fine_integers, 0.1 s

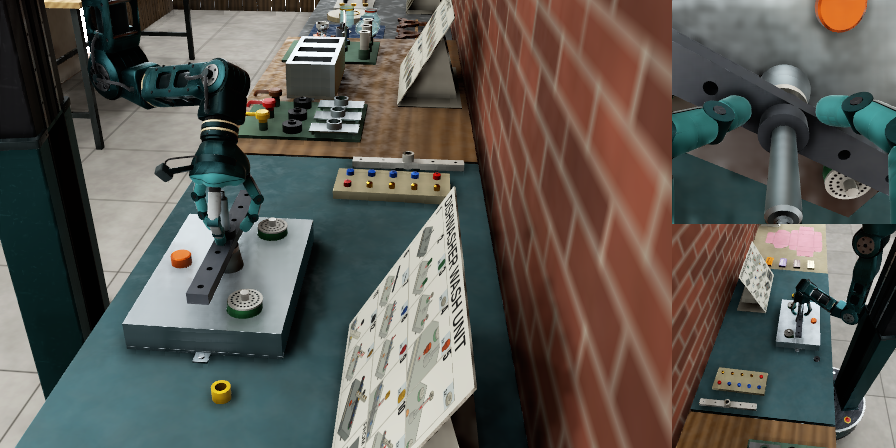R 247 -225 927, 0 0 -100, 20 98 0, 49, tips 0 -33 152, 28 16 152, -29 17 152. Base. Camera 335 -1260 1504, 9 87 -49, 99 -10 0
24724,-22525,92669,-3210,-31219,62,4945,0,-3318,15193,2837,1638,15220,-2869,1657,15226,0,0,0

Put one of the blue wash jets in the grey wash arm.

24723,-22528,93562,-3210,-31218,62,5090,0,-3308,15174,2887,1663,15210,-2919,1681,15216,-3,0,2
